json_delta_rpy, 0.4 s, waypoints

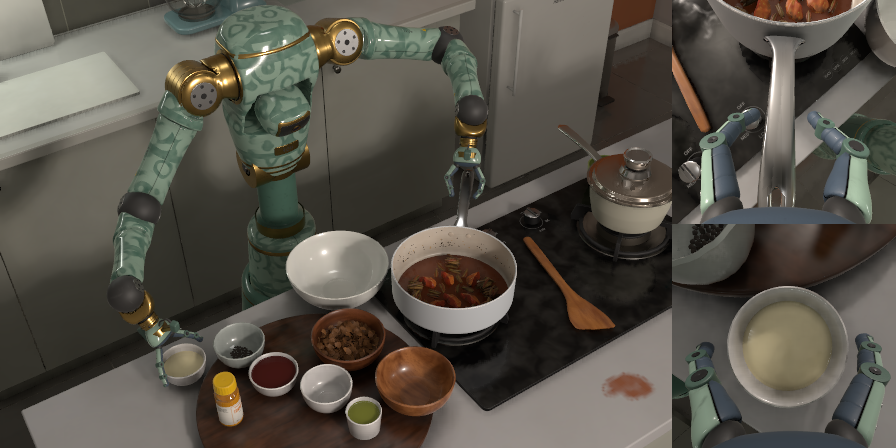R 383 -405 28, 48 32 -82, 56 -83 0, 83, tips 0 -60 90, 0 59 91. L 379 253 133, 41 -40 -82, -70 -72 0, 38, tips 0 24 96, 0 -24 96. Camera 1507 -685 1236, -68 38 -63, 52 85 -5

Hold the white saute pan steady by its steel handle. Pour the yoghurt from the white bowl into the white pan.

{"right": {"position": {"x": 1.6, "y": 0.9, "z": -0.8}, "rotation": {"roll": 0.3, "pitch": -0.5, "yaw": 0.0}, "thumb": {"thumb_x": 0.0, "thumb_y": 0.5, "thumb_z": -0.1}, "index": {"index_x": 0.0, "index_y": -2.2, "index_z": 1.9}}, "left": {"position": {"x": 0.3, "y": -0.6, "z": -0.4}, "rotation": {"roll": -0.2, "pitch": -0.3, "yaw": 0.0}, "grip": 0.43, "thumb": {"thumb_x": 0.0, "thumb_y": -1.1, "thumb_z": -0.2}, "index": {"index_x": 0.0, "index_y": 0.2, "index_z": 0.0}}}
